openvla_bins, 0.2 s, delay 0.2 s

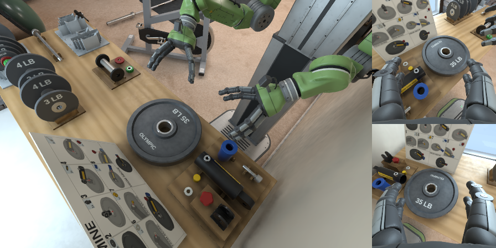R -50 -178 615, -33 94 11, -93 -34 14, 126, tips 18 -74 147, 18 74 147, -18 74 147, -18 -74 147. L 131 -30 537, -83 35 44, -7 -85 53, 126, tips 18 74 147, 18 -74 147, -18 -74 147, -18 74 147. Base. Camera 653, 7 -53 -84

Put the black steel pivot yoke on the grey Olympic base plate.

127 128 128 128 128 128 255 128 128 128 128 128 128 128 128 128 128 128 128 127 128 128 128 128 128 255 128 128 128 128 128 128 128 128 128 128 128 128 131 111 143
